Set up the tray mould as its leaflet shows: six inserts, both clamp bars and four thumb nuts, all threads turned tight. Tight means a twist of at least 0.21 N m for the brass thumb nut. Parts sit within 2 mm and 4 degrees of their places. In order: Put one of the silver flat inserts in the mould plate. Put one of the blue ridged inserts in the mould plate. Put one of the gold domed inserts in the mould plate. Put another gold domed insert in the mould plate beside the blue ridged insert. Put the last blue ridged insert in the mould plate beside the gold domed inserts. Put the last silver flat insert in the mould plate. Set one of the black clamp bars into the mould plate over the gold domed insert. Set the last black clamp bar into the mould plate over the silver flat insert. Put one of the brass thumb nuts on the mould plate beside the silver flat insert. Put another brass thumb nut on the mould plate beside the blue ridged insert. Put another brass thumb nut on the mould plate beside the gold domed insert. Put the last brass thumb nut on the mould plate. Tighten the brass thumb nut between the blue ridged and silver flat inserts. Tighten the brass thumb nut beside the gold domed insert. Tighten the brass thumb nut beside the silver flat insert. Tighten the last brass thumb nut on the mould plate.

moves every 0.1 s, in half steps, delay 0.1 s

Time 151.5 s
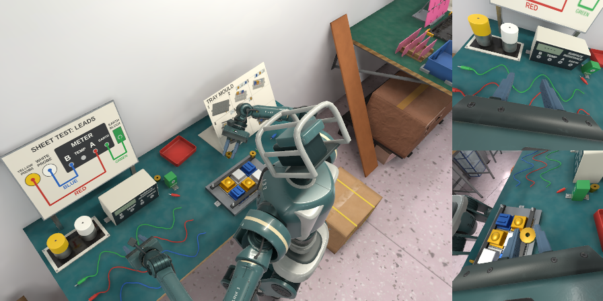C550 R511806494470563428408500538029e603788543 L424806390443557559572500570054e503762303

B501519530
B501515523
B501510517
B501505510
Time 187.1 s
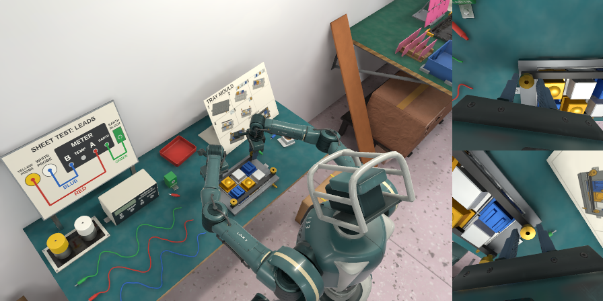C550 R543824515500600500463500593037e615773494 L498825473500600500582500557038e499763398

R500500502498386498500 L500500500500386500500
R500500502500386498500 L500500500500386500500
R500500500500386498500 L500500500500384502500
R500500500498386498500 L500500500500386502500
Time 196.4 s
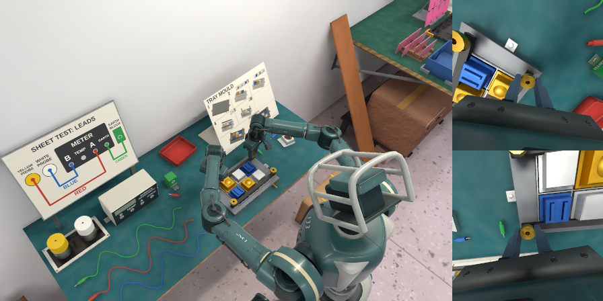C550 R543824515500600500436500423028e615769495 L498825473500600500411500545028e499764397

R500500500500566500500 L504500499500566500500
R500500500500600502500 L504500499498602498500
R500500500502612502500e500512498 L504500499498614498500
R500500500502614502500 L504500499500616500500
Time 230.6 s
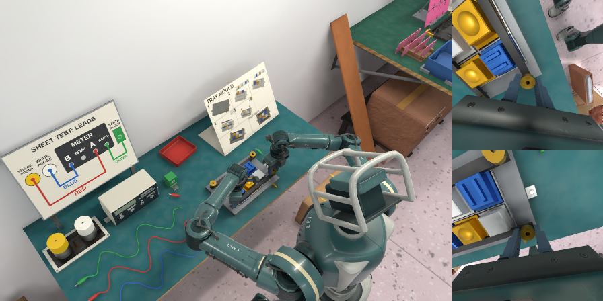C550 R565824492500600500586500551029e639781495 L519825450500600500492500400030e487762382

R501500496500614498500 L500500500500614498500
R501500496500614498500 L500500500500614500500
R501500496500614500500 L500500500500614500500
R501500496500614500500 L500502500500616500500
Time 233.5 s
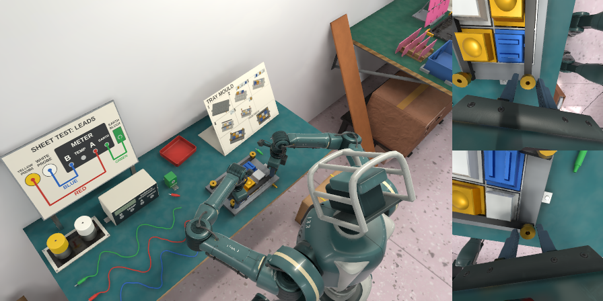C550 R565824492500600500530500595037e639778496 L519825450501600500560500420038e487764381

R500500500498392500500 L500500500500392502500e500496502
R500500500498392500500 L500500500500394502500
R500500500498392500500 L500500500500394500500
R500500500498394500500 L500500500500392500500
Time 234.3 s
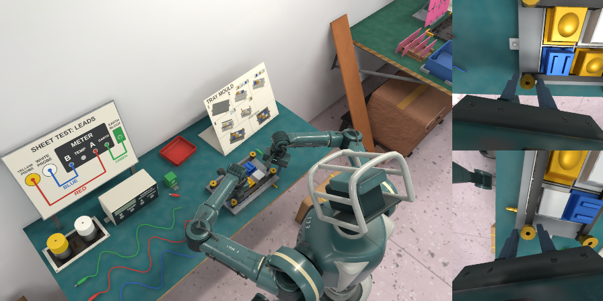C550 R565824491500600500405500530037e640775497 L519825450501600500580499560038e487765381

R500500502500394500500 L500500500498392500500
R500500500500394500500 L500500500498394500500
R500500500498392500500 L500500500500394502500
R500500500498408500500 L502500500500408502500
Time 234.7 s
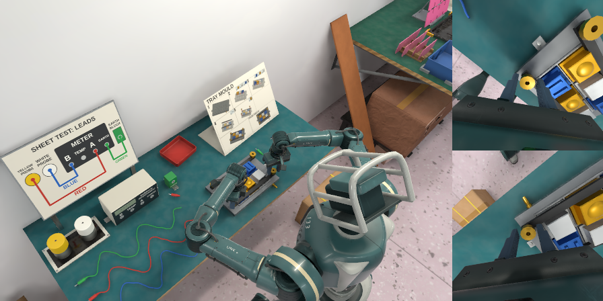C550 R565824491500600500411500454037e640774497 L519825450501600500514500599038e487766381

R500500500500450500500 L500500500500448500500
R500500500500484500500
hold
hold
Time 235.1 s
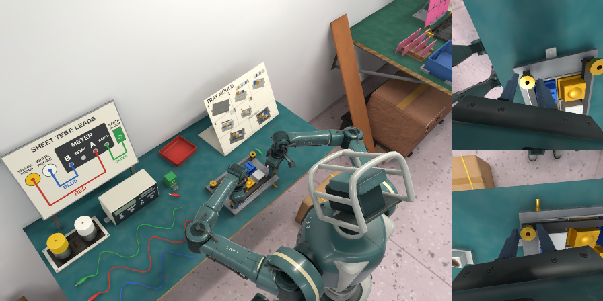C550 R565824491500600500438500421037e640773497 L519825450500600500472500596038e487767381

R500500500500502500487 L500500500500500500487
hold
hold
hold
hold
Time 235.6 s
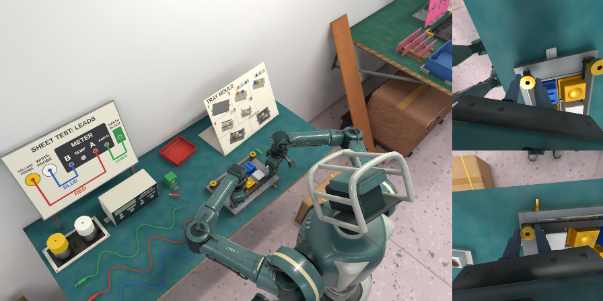C550 R565824491500600499438499422028e640773497 L519825449500600500472500596028e487767381

R500500500500500500496
R500500500500516500500 L500500500500518500496
R500500500502558500500 L500500500500558500500
R500500500502594500500 L500500500500594500500e501488504
R502500502500608498500 L500500500500608500500
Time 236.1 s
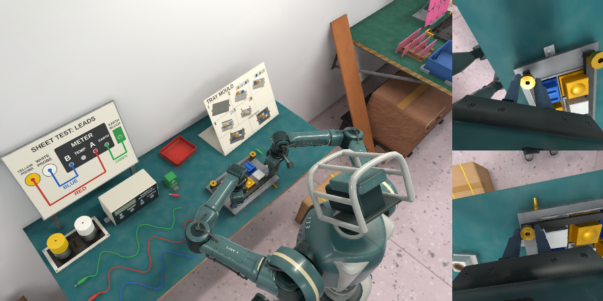C550 R565824491500600500425500434027e640774497 L519825449500600500490500600028e487767381

R502500502500610500500 L500500500500612500500
R502500502502610500500 L500500500500612500500
R502500502502610498500 L500500500500610500500
R502500502502612498500e500500500 L500500500500610500500
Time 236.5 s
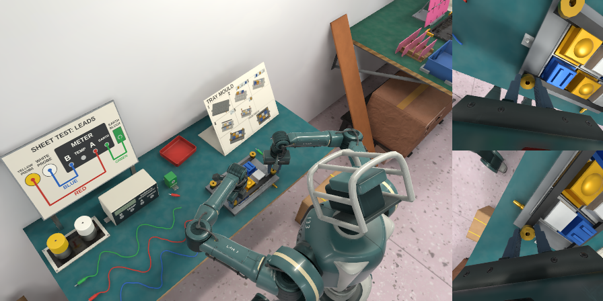C550 R565824491500600500400500507027e640775497 L519825450500600500565500576028e487765382

R502500502502612500500 L500500500500612498500
R502500502502610500500 L500500500500612498500
R504500501502610500500 L500500500500610500500
R504500499502610498500 L500500500502610500500
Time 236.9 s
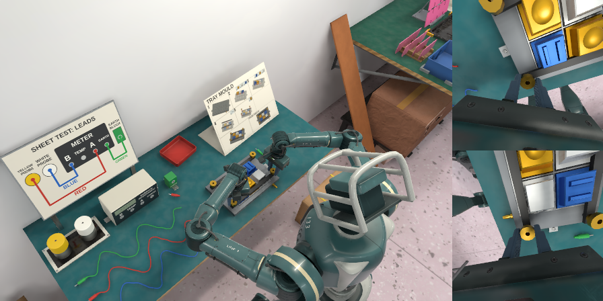C550 R565825491500600500437500577027e639776496 L519825450500600500600500505028e487764382

R504500499502612498500 L500500500502612500500
R504500499500612498500 L500500500500612500500
R504500499500610500500 L500500500500610500500
R504500497502610500500 L500500500500610500500
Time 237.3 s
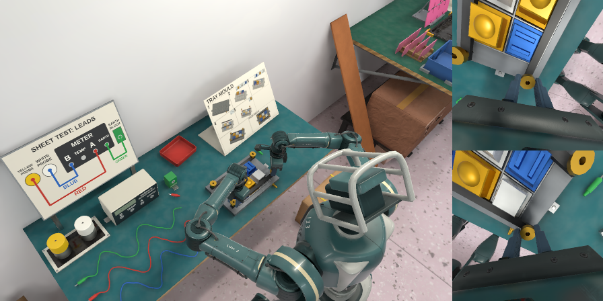C550 R565825492500600500513500599027e639778496 L519825450500600500573500431028e487764382

R504500497502610498500 L500500500500612500500
R504500497500610498500 L500500500500612500500
R504500497500610498500 L500500500500612500500
R504500497500610498500 L500500500500610500500
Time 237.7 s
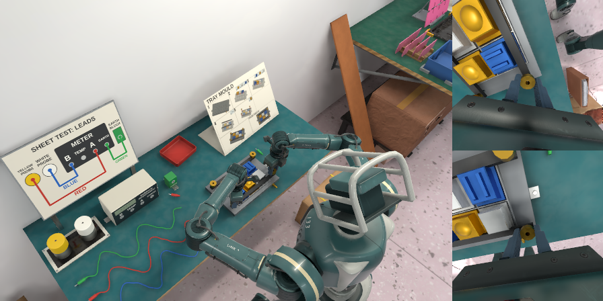C550 R565825492500600500580500559027e639781495 L519825450500600500500500400028e487763382

R501500496500610498500 L500500500500610498500
R501500496500610498500e498506498 L500500500500610498500
R501500496500610500500 L500500500500610500500
R501500496500610500500 L500500500502612500500e500492502
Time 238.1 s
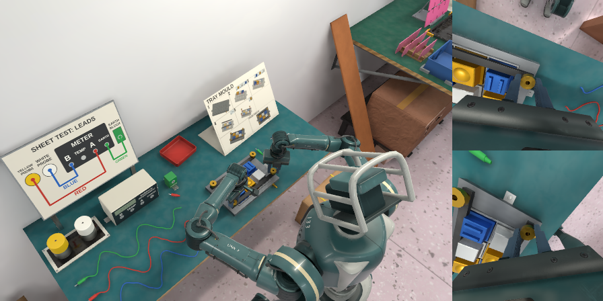C550 R565825492500600500599500483027e639783494 L519825450500600500428500431028e487763382

R499500496500610498500 L500500500502612500500
R499500496500610498500 L500500500500612500500
R499500496500592500500 L500500500500594500500
R499500496500552500500 L500500500500552500500
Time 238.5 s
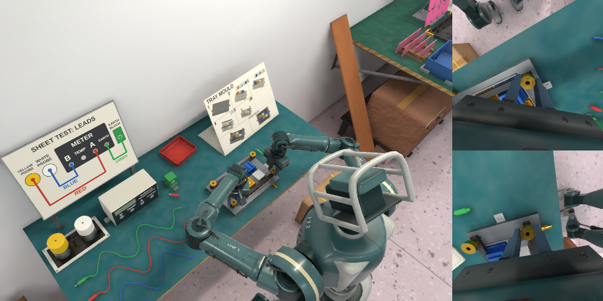C550 R565825492500600500556500417027e638785494 L519825450500600500400500505028e487761382

hold
R499498496500502500500 L500500500500502500500
hold
hold
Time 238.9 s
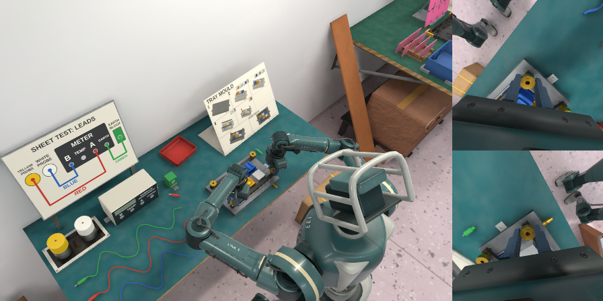C550 R565825492500600500534500406027e638786493 L519825450500600500404500528028e487761382

R500500500500500500500
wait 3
R500500500500500500510 L500500500500500500510
hold
hold
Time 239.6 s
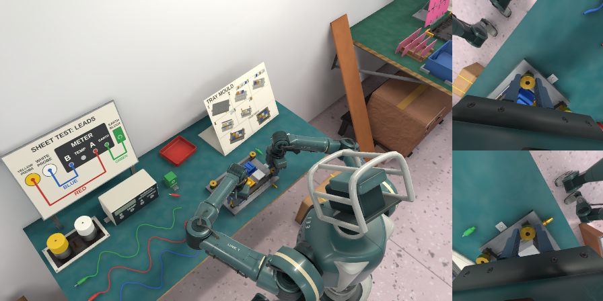C550 R565825492500600500534500406037e638786493 L519825450500600500404500528033e487761382

hold
R500500500500488500500 L500500500500490500500
R500500498500450500500 L500500500500452500500
R500498498498412500500 L500500500500414500500
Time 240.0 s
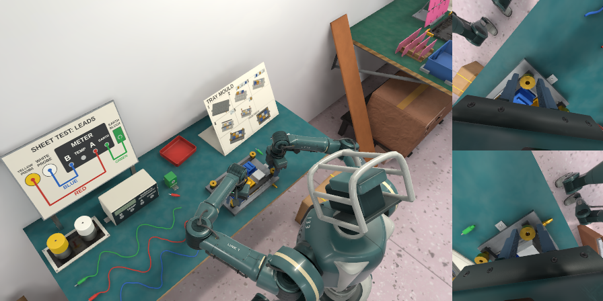C550 R565825492500600500541500409037e638786493 L519825450500600500402500522038e487761382

R500498498498396500500 L500500500500396500500
R500500500500394500500 L500500500500394500500
R500500500500392500500 L500500500500392500500
R500500500498392500500 L500500500500392500500
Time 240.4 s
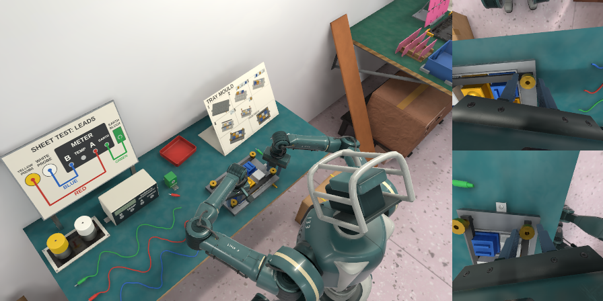C550 R565825491500600500592500461037e639784494 L519825450500600500414500450038e487762382

R500500500498392500500 L500500500500392500500
R500500500500394500500 L500500500500394500500
R500500500500394500500 L500500500500394500500
R500500500498392500500 L500500500500392500500
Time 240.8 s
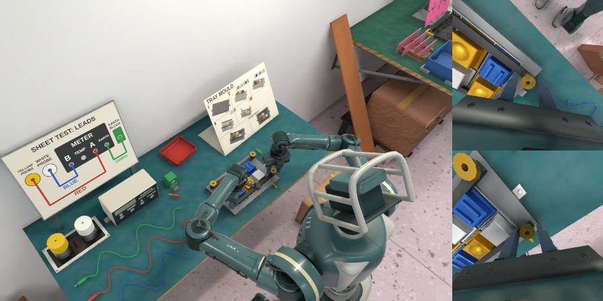C550 R565825491500600500593500538037e639781495 L519825450500600500475500403038e487763382

R500500500498392500500 L500500500500392500500
R502502502498394500500 L500500500500392500500e500500500
R500500502500394500500 L500500500500394500500
R500500500500392500500 L500500500500394500500
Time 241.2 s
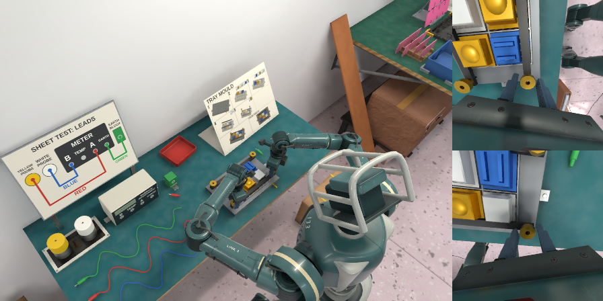C550 R565825492500600500539500592037e639779496 L519825450501600500551500414038e487764381

R500500498498392500500 L500502500498394500500
R500500500498394500500 L500500500498392500500
R500500502498394500500 L500500500500392502500
R500500500500392500500 L500500500500392502500
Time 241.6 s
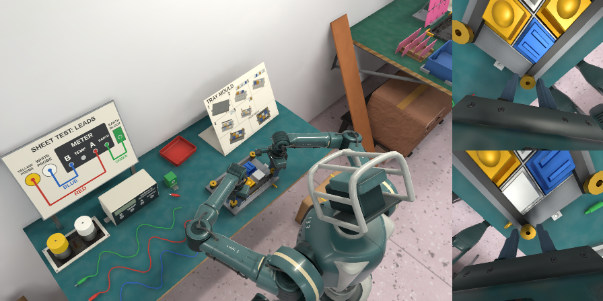C550 R565825491500600500462500593037e640777496 L519825450501600500597499475038e487765382

R500500500500392500500 L500500500500394500500
R500500500498394500500 L500500500500394500500e500500500
R500500500498394500500 L500500500500394500500
R500500500498394500500 L500500500500392500500
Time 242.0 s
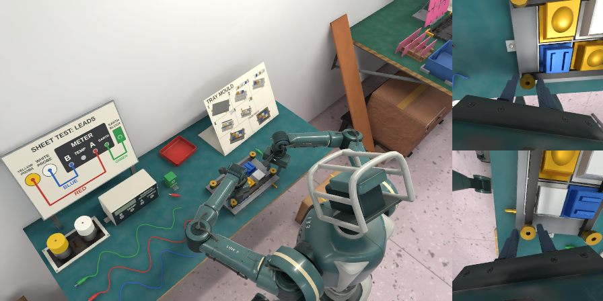C550 R565825491500600500408500539037e640776496 L519825450500600500586500550038e487766381

R500500500500392500500 L500500500500392500500
R500500500500402500500 L500500500498402500500
R500500500500440500500 L500500500498440500500
hold
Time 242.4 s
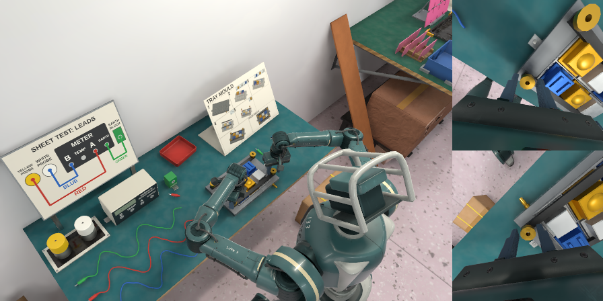C550 R565825491500600500405500468037e640774497 L519825450501600500531500595038e487767381

hold
R500500500500500500463 L500500500500500500463
hold
hold
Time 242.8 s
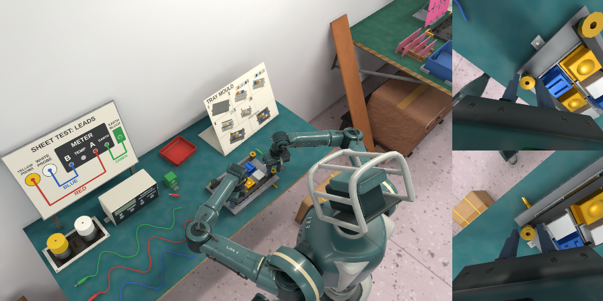C550 R565825491500600500407500465032e640774497 L519825450501600500527500596029e487767381

hold
L500500500502502500500
R502500502500528498500 L500500500502528500500
R502500502500570498500 L500500500500570500500
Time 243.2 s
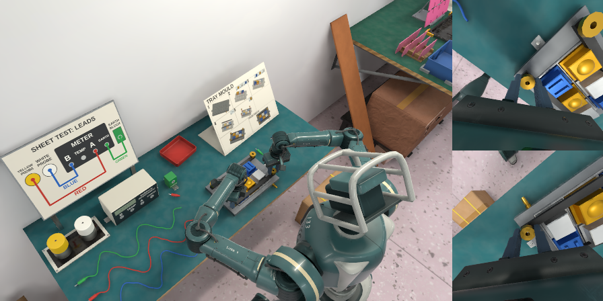C550 R565825491500600500406500466027e640774497 L519825450501600500530500595027e487767381

R502500502500598498500 L500500500500598500500
R502500502502608498500 L500500500502606500500
R502500502502610498500 L500500500502606500500
R502500502502610498500 L500500500500608500500
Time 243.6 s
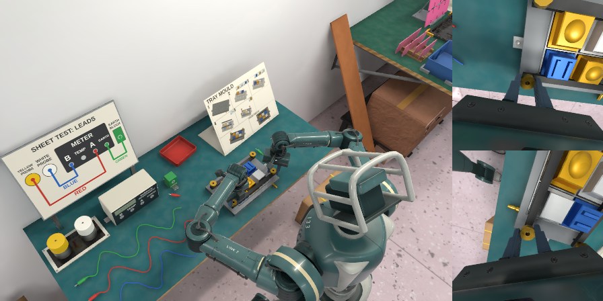C550 R565825491500600499406500535027e640775496 L519825450500600500584500554027e487766381

R502500502502610498500 L500500500500608498500
R504500499502610498500 L500500500500606498500
R504500499502608498500e500502500 L500500500500606498500
R504500499502608498500 L500500500500608498500e497492496
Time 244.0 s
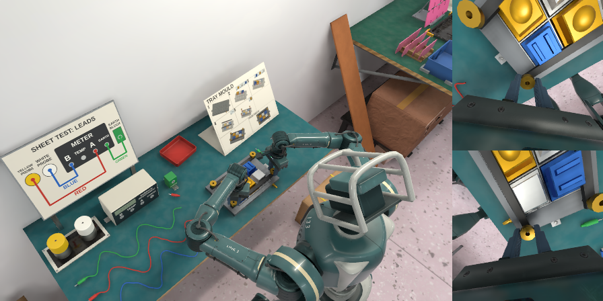C550 R565825491499600499459500591027e640778496 L519826450500600500598500479027e487765382

R504500499502608498500 L500500500500608498500
R504500499502610498500 L500500500500606498500
R504500499502610498500 L500500500500606498500
R504500497502608498500 L498500500500606498500
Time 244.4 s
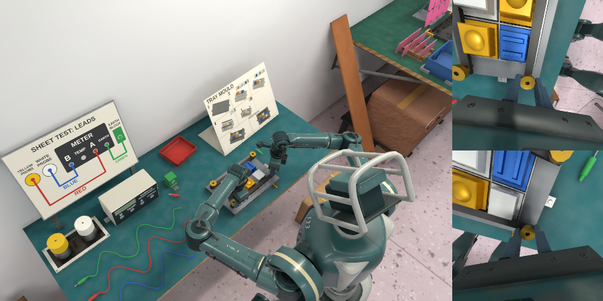C550 R565825492499600499536501593027e640779496 L519826450500600500554500416027e487764382

R504500497502608498500 L498500500500606498500
R504500497502608498500 L498500500500608498500
R504500497502602498500 L498500500500602500500
R501500496499592496500 L498500500500590500500
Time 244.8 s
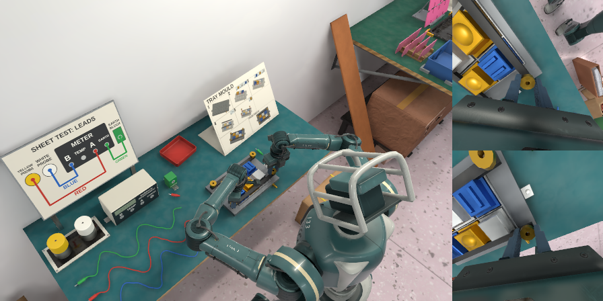C550 R565825492499600500591501541027e640781495 L520826450500600500479500402027e487763381

R501500496499574496500 L498500500500572500500
R501500496500556498500 L498500500500556500500
R501500496500540498500 L498500500500540500500
R501500496500526498500 L498500500500524500500
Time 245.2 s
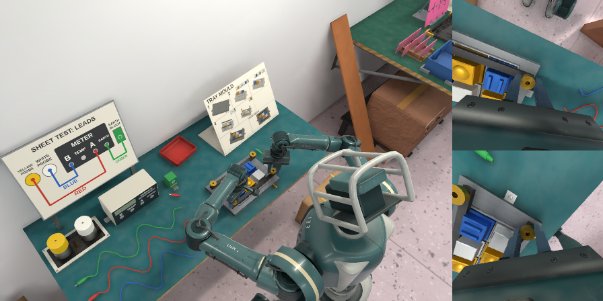C550 R565825492499600500600501493027e639783494 L519826449500600500435500424027e486763382

R501500496500514498500 L498500500500512500500
hold
R501500496500504498500
hold
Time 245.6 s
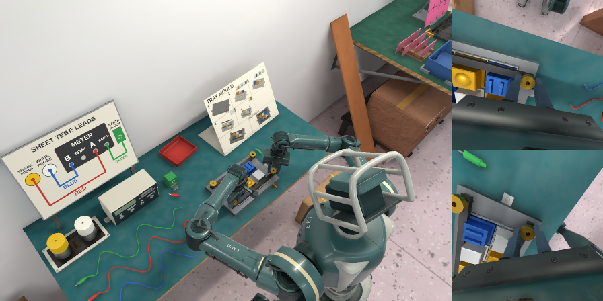C550 R565825492499600500599501485027e639783494 L519826449500600500429500429027e486763381

hold
R501500496500506498500 L498500500500512500500
R501500496500514498500 L498500500500532500500
R501500496500520498500 L498500500500540500500
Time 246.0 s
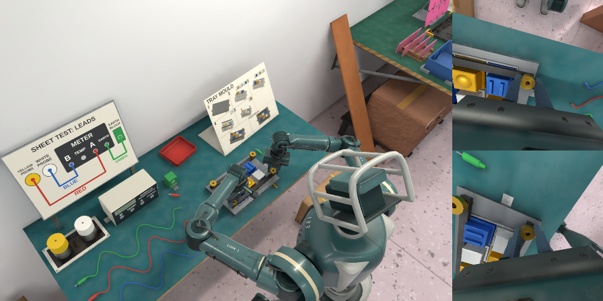C550 R565825492500600500598500482027e639783494 L519826449500600500425500434027e486763381

R501500496500520498500 L498500500500538500500
R501500496500516498500 L498500502500532500500
R501500496498512498500 L498500502500524500500
R499500496498510500500 L498500502500516500500
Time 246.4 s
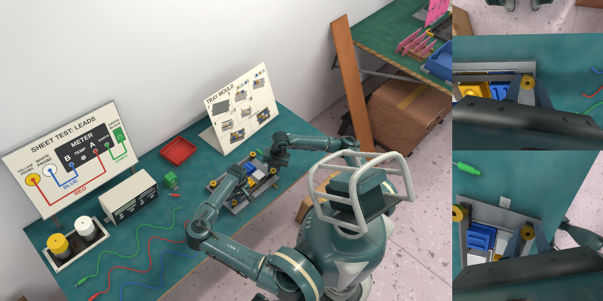C550 R565825492500600500596500471027e639784494 L519826449500600500411500454027e487763382

hold
hold
R500500500500500500500 L500500500500500500500
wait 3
R500500500500500500523 L500500500500500500523
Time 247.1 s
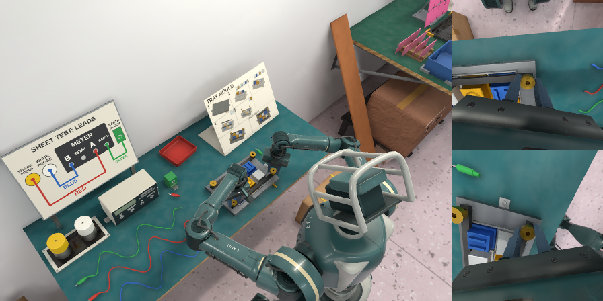C550 R565825492500600500595500469027e639784494 L519826449500600500409500458027e487763382

hold
hold
hold
hold
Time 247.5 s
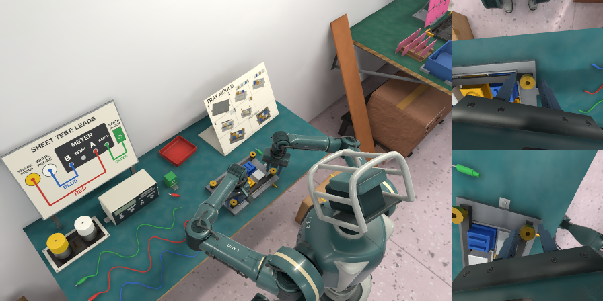C550 R565825492500600500595500469046e639784494 L519826449500600500409500458050e487763382

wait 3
R500498500 L500498500
R500480498500502500500 L500480500
R500458498500504500500e495474509 L498458500500502500500
R506440509504504501500e504456513 L489440498505502503500
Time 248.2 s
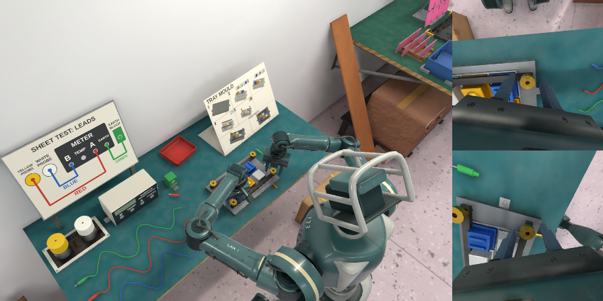C550 R565824492500600500595500469050e639783494 L519824449500600500409500458050e486762382

R512430524509502505500e514456512 L476432492510502508500
R520432543520502511500e532466507 L456432483519502515500
R529438560529504515500e551468503 L439436476526502520500
R535442571534504518500 L430442472529502523500
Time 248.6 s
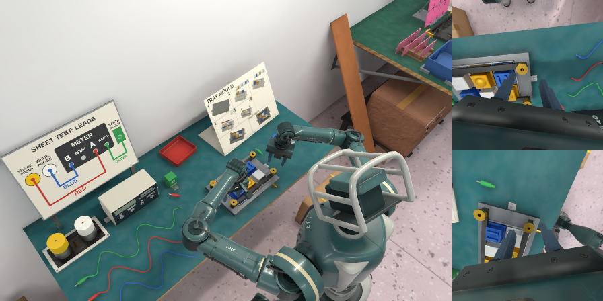C550 R568810496496600508594506467050e642775497 L514811448494600507409498459050e483755376

R535442573534502518500 L428444472531500525500
R535446573535500516500 L428446474531500525500
R535448573535500516500 L428448474531500523500
R537448573535498514500 L430450474532500523500
